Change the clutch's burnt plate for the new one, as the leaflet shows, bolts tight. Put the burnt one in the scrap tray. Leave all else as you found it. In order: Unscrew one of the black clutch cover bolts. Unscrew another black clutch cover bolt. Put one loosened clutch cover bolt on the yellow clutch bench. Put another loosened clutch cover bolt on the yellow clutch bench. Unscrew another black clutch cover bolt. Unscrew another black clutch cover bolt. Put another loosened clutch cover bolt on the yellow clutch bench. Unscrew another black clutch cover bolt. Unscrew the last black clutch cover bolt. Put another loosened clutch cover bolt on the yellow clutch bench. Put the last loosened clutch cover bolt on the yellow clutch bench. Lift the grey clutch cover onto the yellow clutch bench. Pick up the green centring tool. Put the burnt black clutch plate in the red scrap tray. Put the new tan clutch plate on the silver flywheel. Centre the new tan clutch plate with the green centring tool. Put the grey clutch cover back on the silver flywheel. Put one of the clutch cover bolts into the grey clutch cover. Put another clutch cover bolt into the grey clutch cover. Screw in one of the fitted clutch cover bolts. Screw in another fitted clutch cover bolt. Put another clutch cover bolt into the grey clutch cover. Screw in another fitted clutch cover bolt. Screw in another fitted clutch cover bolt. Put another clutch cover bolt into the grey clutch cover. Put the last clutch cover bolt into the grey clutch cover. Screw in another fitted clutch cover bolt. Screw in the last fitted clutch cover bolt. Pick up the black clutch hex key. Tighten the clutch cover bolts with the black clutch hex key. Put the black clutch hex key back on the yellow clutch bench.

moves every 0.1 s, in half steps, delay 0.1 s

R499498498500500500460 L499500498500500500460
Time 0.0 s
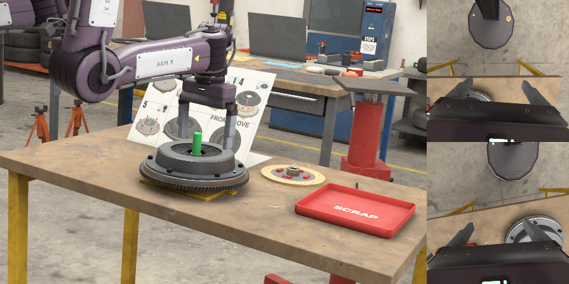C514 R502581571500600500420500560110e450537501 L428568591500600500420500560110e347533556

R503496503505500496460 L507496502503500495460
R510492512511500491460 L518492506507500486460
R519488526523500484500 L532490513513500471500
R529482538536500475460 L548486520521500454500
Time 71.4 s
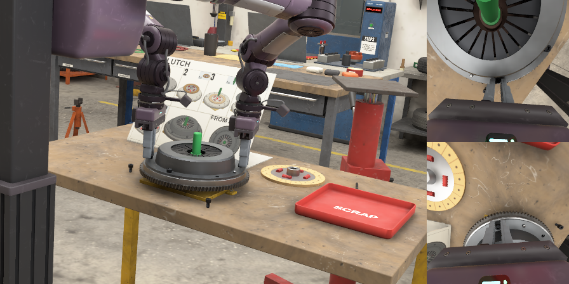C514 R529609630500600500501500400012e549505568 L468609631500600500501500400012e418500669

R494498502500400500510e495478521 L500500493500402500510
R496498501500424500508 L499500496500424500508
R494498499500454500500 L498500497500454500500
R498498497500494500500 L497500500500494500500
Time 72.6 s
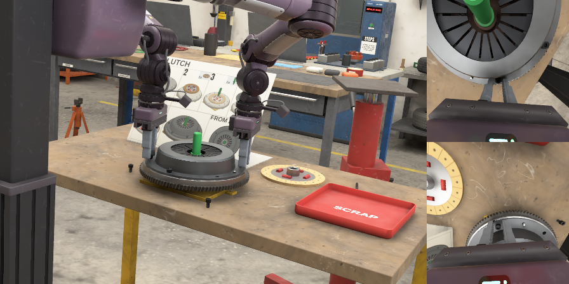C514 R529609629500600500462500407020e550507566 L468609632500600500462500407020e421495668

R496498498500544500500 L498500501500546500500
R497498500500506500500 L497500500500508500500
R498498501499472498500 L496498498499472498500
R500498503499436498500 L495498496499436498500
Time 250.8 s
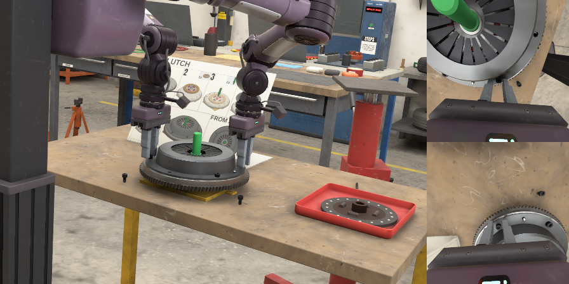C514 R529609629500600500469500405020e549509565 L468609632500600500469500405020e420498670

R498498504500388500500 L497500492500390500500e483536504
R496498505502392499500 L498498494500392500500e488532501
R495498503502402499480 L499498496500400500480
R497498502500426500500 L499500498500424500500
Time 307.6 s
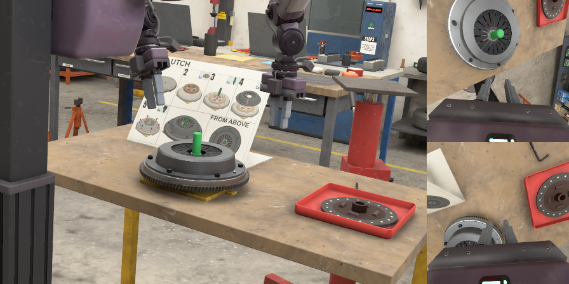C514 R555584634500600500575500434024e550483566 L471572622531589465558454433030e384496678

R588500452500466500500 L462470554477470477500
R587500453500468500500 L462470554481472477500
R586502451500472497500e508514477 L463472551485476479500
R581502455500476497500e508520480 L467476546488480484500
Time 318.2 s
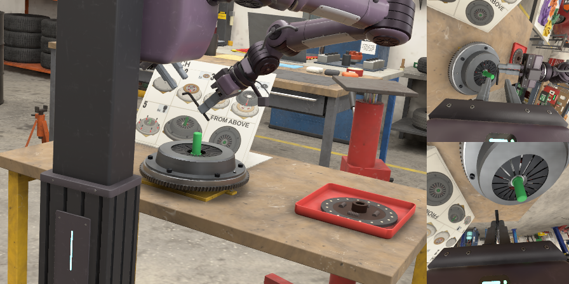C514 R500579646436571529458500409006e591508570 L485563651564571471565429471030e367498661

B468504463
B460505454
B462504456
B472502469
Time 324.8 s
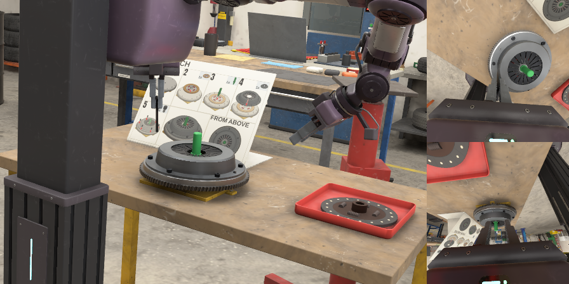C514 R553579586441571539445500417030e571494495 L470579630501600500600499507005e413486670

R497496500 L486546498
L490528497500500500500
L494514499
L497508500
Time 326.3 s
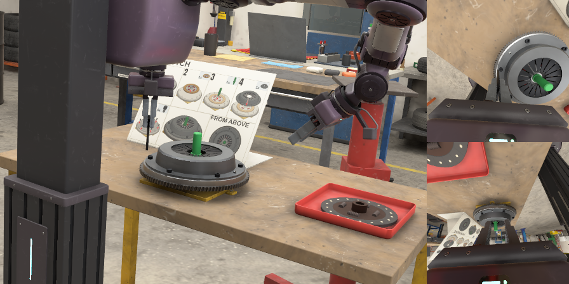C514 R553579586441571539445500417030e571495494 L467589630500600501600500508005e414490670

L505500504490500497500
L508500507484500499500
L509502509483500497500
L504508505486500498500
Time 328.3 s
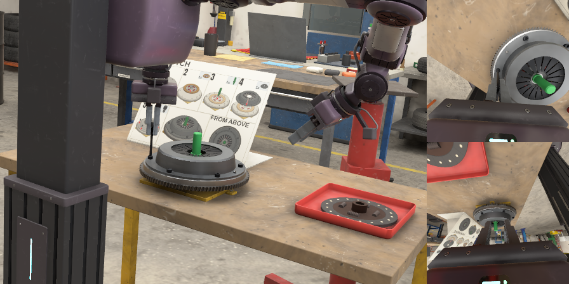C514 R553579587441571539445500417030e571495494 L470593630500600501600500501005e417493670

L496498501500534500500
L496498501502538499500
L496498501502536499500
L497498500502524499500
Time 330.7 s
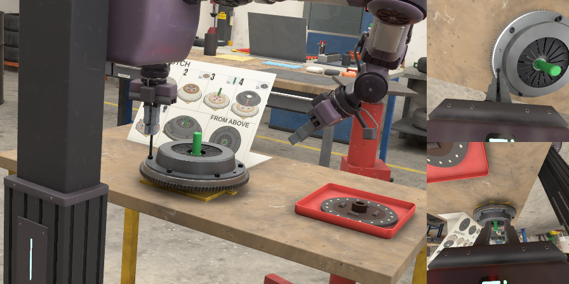C514 R553579587441571539445500417030e571494494 L469593630501600501596500473005e417491670

L499490498500484500500
L498484501
L498478511
L499476526
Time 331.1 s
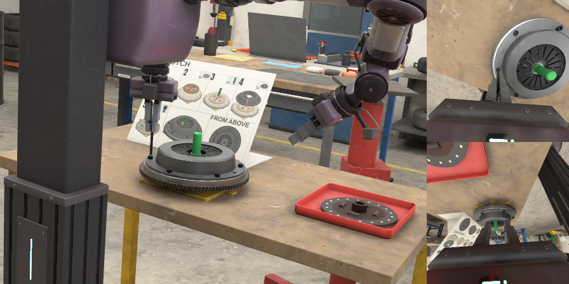C514 R553579586441571539445500417030e571494494 L469591630500600501598500479005e416490670

L502484550500504500500
L509494573500506500500
L522500578500508500500e494486499
L533502572500508500500
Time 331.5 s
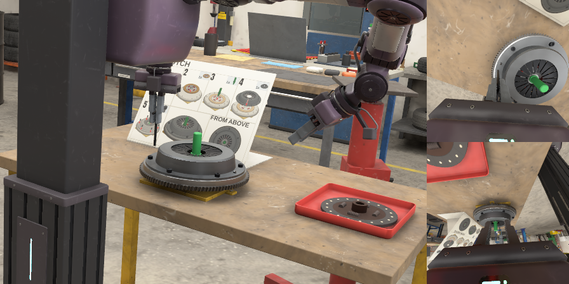C514 R553579586441571539445500417030e571494494 L471588643500600500597500476005e411488670

L540502558500506500500
L539500541502504499500
L528500524502504499500
L513500511
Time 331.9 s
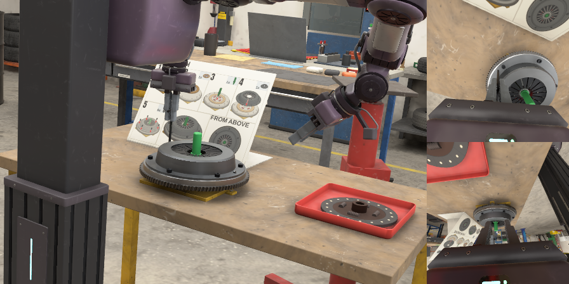C514 R553579586441571539445500417030e571494494 L481589655500600500596500471005e416486670

L502500503
hold
hold
hold
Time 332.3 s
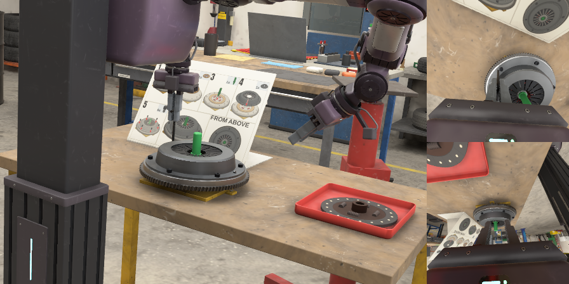C514 R553579586441571539445500417030e571494494 L482589655500600500596500471005e417486670

L503498500496502501500
L508498501491504501500
L512500503486504505500
L511502505484506505500
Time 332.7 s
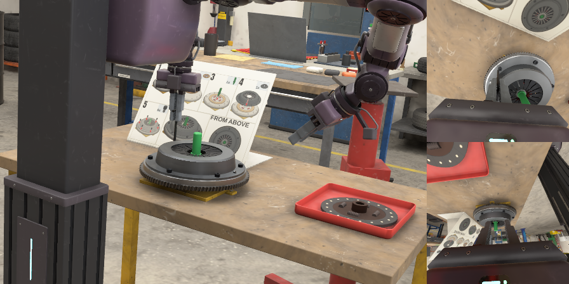C514 R553579586441571539445500417030e571494494 L484589656498600494595500469005e419487669

L505506504488506504500
L501510502494504502500
L498512501
L496510501
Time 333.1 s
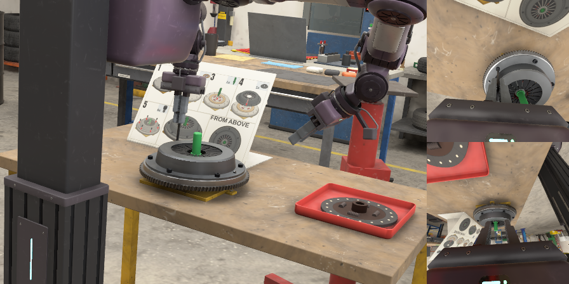C514 R553579587441571539445500417030e571494494 L485591657496599488594500466005e422489669

L497504502500498500500
L500500503500494500500
L499500496509492499500
L495502489516492495500
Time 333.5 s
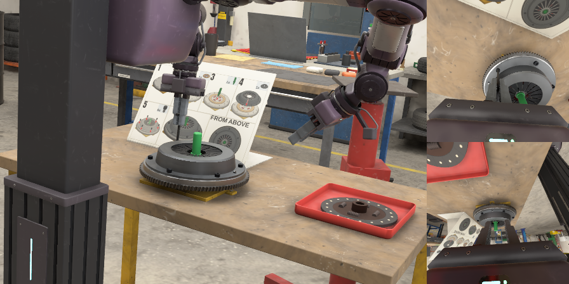C514 R553579587441571539445500417030e571494494 L485592657496599489595500469005e422489669

L493506488518498494500
L492508489514506495500
L494508492506506498500
hold
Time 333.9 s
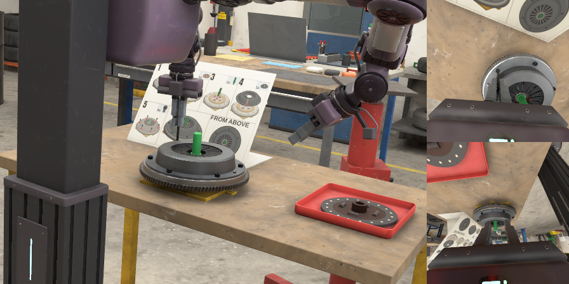C514 R553579586441571539445500417030e571494494 L485592655500600502595500469005e421489669

hold
hold
L493504498499516498500
L493500498499530498500e502488499
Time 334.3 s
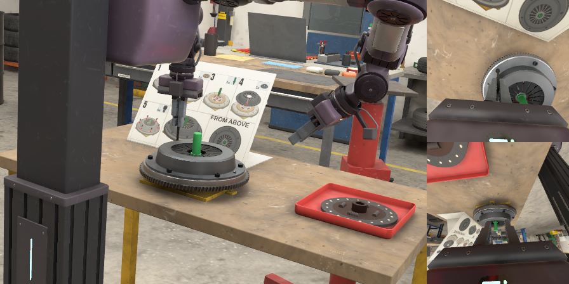C514 R553579586441571539445500417030e571494494 L485592655500600502593500464005e421488669

L493500500498534501500
L494500499498536501500
L494500499500536500500
L496500501500532500500
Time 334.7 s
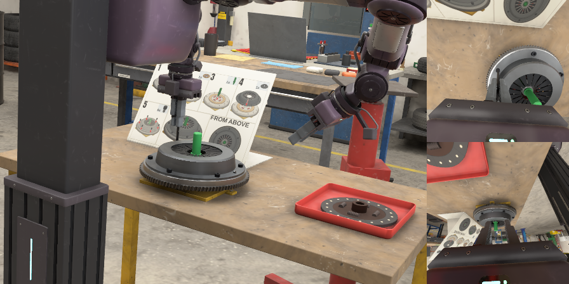C514 R553579586441571539445500417030e571494494 L484592655500600501582500443005e421486669

L497500500500518500500
L497500500500506500500
hold
hold
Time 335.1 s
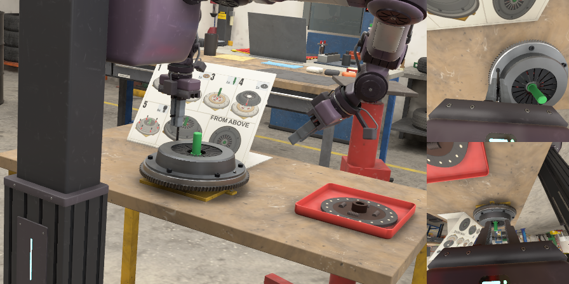C514 R553579586441571539445500417030e571494494 L484592655500600501575500434005e421485669

L497500500500512500500
L496500501500522500500
L496500501500526500500
L496500501500526500500
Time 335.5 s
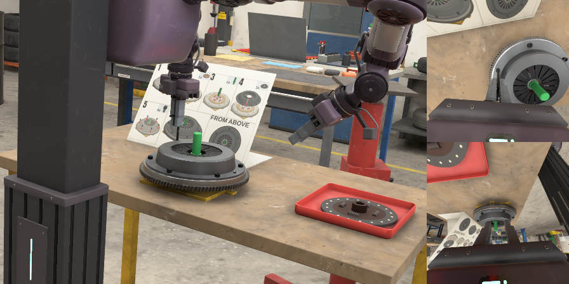C514 R553579586441571539445500417030e571494494 L484592655500600501565500424005e422485669

L497500500500516500500
hold
hold
L496500498499512498500
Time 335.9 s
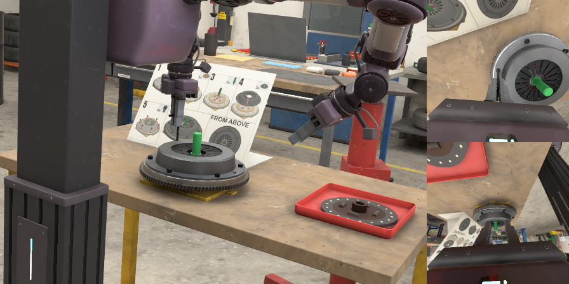C514 R553579586441571539445500417030e571494494 L484592655500600501559501419005e422484669

L497500500499522498500
L496500501500526500500
L496500501500526500500
L497500500500516500500
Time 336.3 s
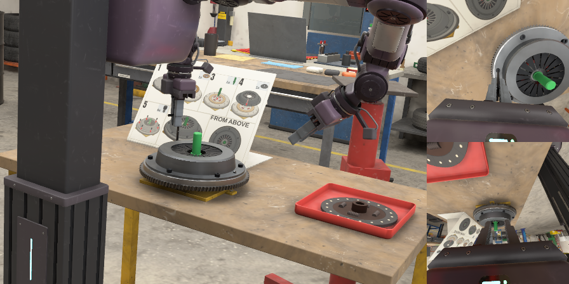C514 R553579586441571539445500417030e571494494 L484592655501600500545500411005e422483669

hold
hold
L497500500500510500500
L496500501500522500500e508490497
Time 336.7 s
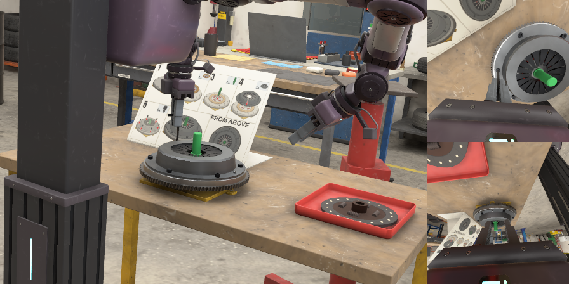C514 R553579586441571539445500417030e571494494 L484592655500600500540500408005e422483669

L496500501500528500500
L497500500500526500500
L498500501502516499500
hold
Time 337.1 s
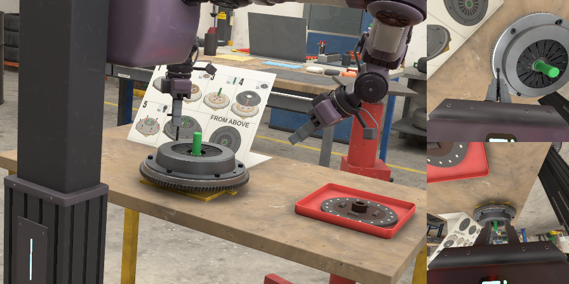C514 R553579586441571539445500417030e571495494 L483592656500600501521501402005e423481668

hold
hold
hold
L497498500499510498500
L498498501499522498500
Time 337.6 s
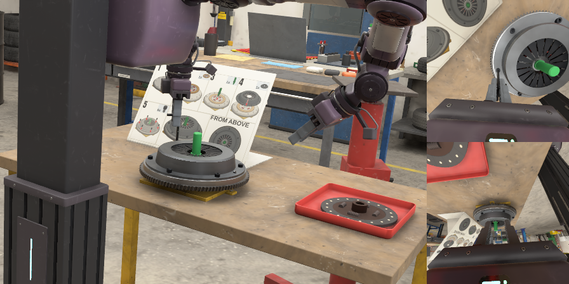C514 R553579586441571539445500417030e571495494 L483592656500600501520501402005e423481668

L498500501500528500500
L497500500500526500500
L497500500500514500500
L497500500500504500500
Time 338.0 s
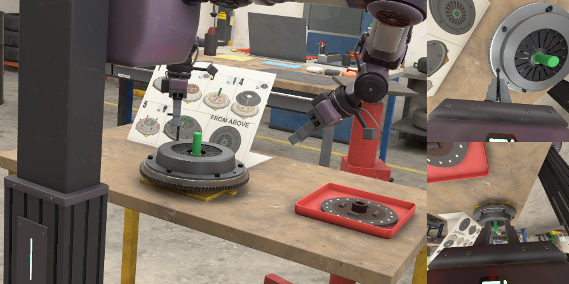C514 R553579586441571539445500417030e571495494 L483592656501600500502500400005e423480668

hold
hold
L496500501500512500500
L496500501500524500500
L497500500500526500500
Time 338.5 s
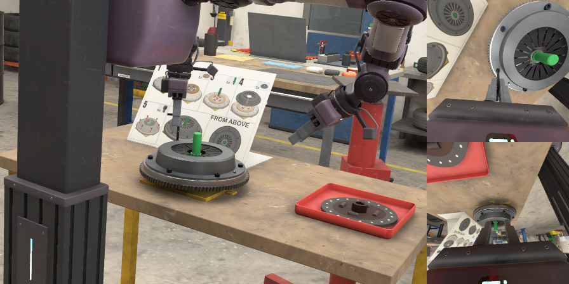C514 R553579586441571539445500417030e571495494 L483592656501600500497500400005e423479668

L497500500500524500500
L497500500500516500500e501506502
hold
hold
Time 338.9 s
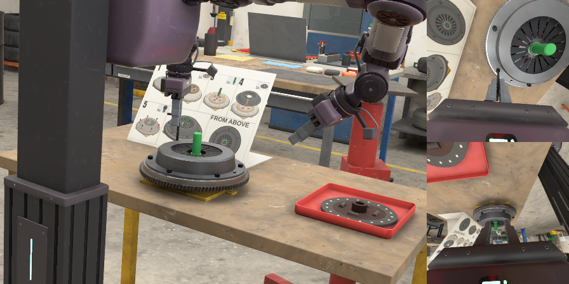C514 R553579586441571539445500417030e571494494 L483592656501600500480500402005e423479668

hold
L498500501500512500500
L498500501500524500500
L498500501502526499500
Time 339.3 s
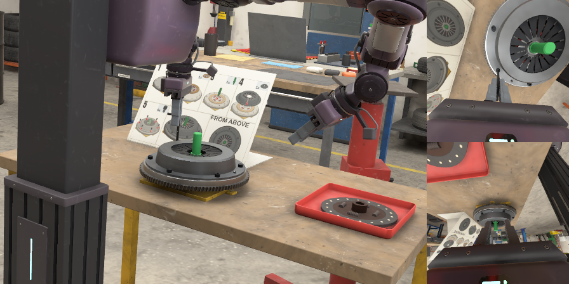C514 R553579586441571539445500417030e571494494 L483592657501600500476500403005e423479668

L497500500502524499500e504504499
L497500500500516500500
hold
hold
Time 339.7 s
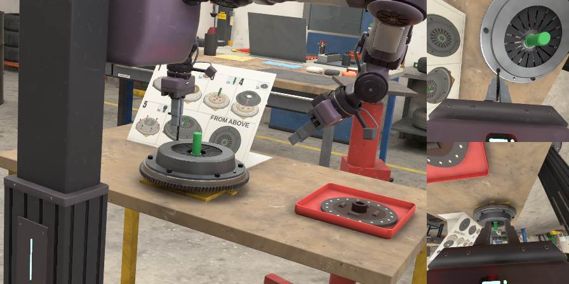C514 R553579586441571539445500417030e571494494 L484592657501600500460501408005e424479668

L497500500500510500500
L497500500500522500500
L497500500500528500500
L497500500500526500500e503506500
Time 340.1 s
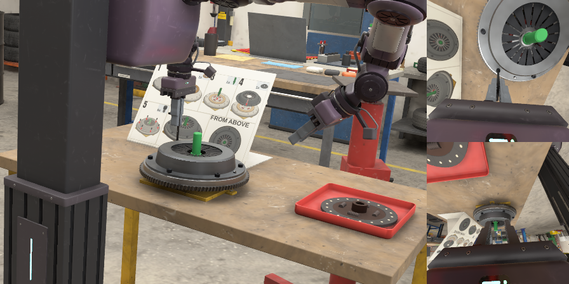C514 R553579586441571539445500417030e571494494 L484592657501600500452500412005e424478668

L497500500500516500500
hold
hold
L498500501500510500500
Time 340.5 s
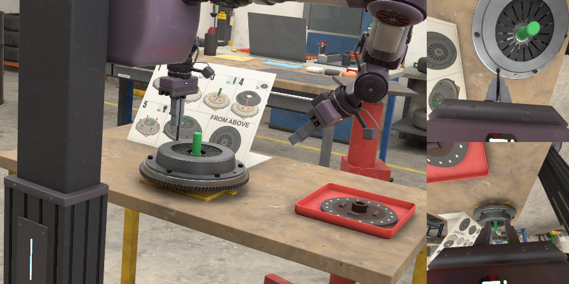C514 R553579586441571539445500417030e571494494 L484592657501600500442500419005e424479668

L498500501500522500500
L498500501500528500500
L497500500500526500500e501508502
L497500500500514500500
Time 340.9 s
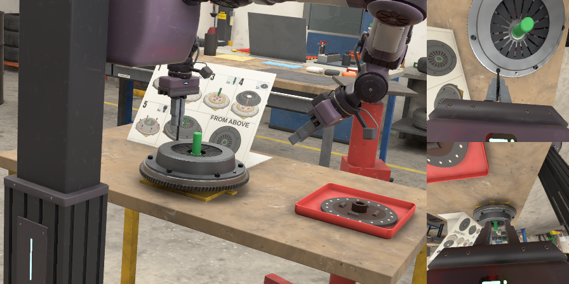C514 R553579586441571539445500417030e571494494 L484592657501600500431500428005e424478667

hold
hold
L497500500500512500500
L498500501500524500500
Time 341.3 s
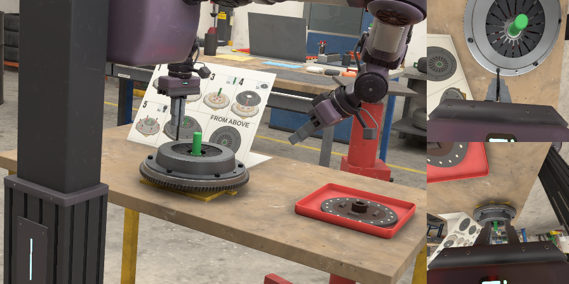C514 R553579586441571539445500417030e571494494 L484592657501600499426500433005e424479668

L500500500500528500500
L498500501502524499500e503506500
L497500500502514499500
hold
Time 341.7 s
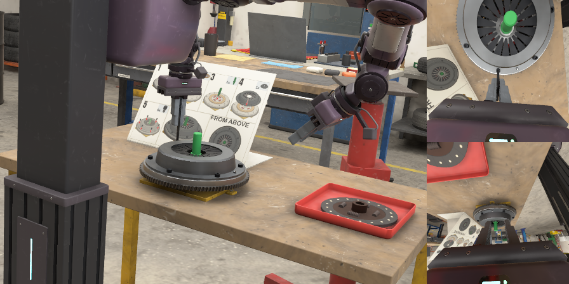C514 R553579586441571539445500417030e571494494 L484592657501600500414501448005e424479668

hold
L497494500500486500500
L496490498500466500500
L495490496500440500500
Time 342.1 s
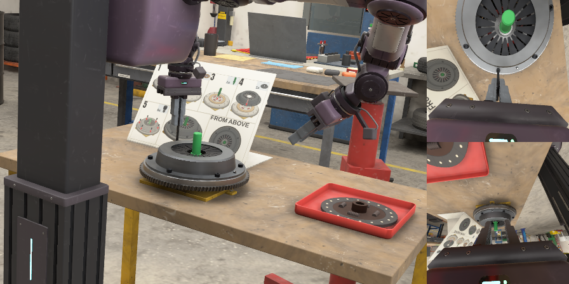C514 R553579586441571539445500417030e571494494 L484592657501600500416501445005e424479668

L492494496500420500500
L492496496500412500500
L492496496500410500500
L492496496500408500500
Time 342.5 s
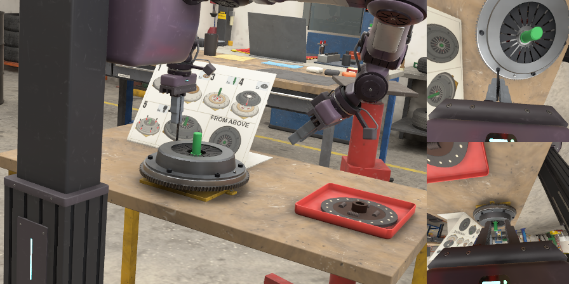C514 R553579586441571539445500417030e571494494 L483591657501600500466500406005e420483669

L494498495500408500500
L495498496500410500500
L496496498500410500500e494514502
L496496495500408500500
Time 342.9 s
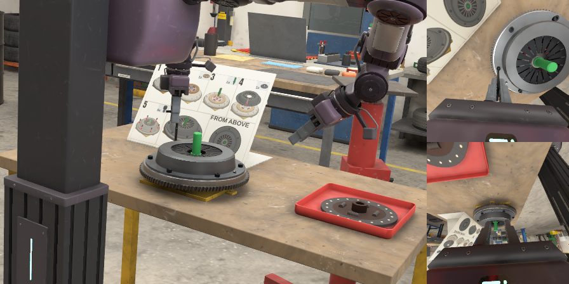C514 R553579586441571539445500417030e571494494 L482590656500600500535500406005e417488670

L498496494500408500500
L496498498500412500500
L496498501502420499500e496510501
L494498499502446499500
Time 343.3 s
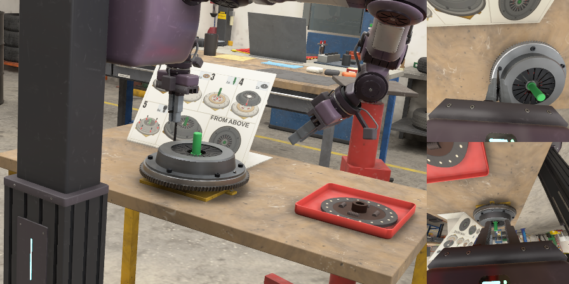C514 R553579586441571539445500417030e571494494 L482590655500600500583500444005e416491670

L494496499500474500500
L497496500500490500500
L497498500
L497500500500500500500
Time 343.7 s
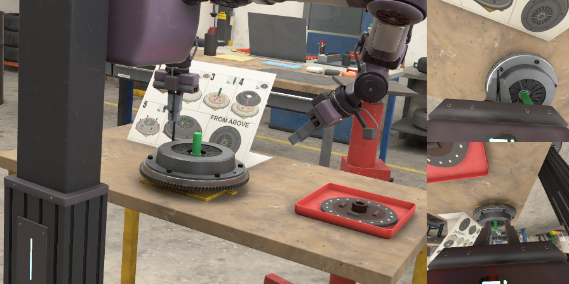C514 R553579586441571539445500417030e571494494 L482589656500600501595500468005e415491670

hold
hold
L502498499496500501500
L507498500490500503500
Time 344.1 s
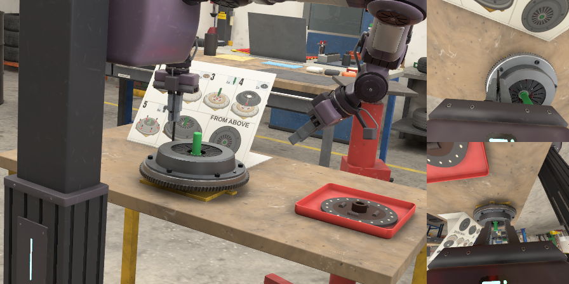C514 R553579586441571539445500417030e571494494 L482589656500600500595500468005e416492670

L511500502485500503500
L511502502484500505500
L507506502488500504500
L501510502493500500500
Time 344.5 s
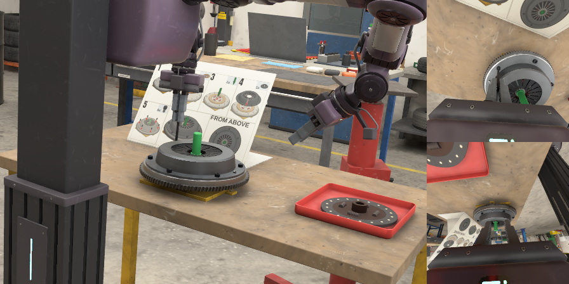C514 R553579587441571539445500417030e571494494 L485590656496599489595500468005e419492670

L496512501
L496510501
L497504502500498500500
L498502501501496502500
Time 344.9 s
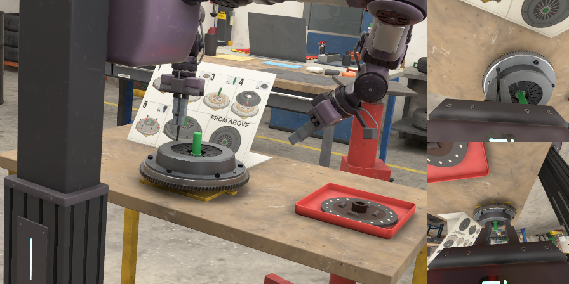C514 R553579586441571539445500417030e571494494 L485592657496599487595499468005e420494670

L498502497509492499500
L496502491516492495500
L495504489518498494500
L494506492514504495500
